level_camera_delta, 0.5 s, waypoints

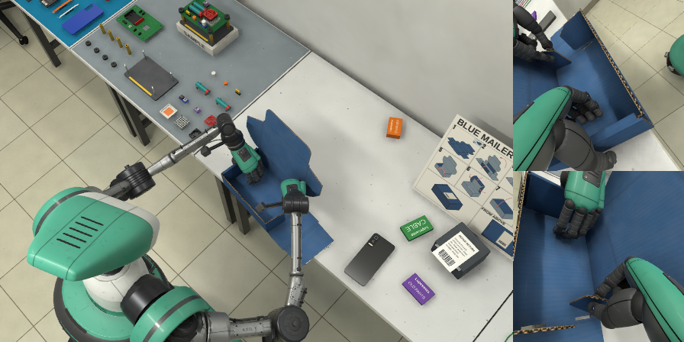R -15 1642 794, 2 100 2, -9 -2 100, 0, tips 16 40 124, 17 53 125, 6 45 63, -10 43 56, -22 42 51. L -164 1677 918, -10 99 12, -66 -16 73, 53, tips 15 -11 124, 21 -78 125, 4 -80 125, -13 -82 122, -27 -85 110. Base. Camera 1699, -6 87 48, 100 7 0

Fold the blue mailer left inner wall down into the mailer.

R501492500499500501500t500499500i500502500m500500501r500500500l500500500 L499511501501500502504t500499500i500492501m501496501r500500500l500500500 B500500500
